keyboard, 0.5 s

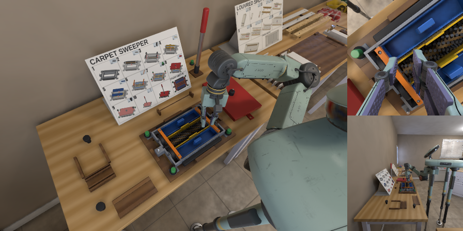R 150 597 395, -3 98 -20, -100 -2 1, 25. Base. Camera 694, 2 82 57, 100 -2 0

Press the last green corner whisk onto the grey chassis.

> d29 w127 k1 e19 z4
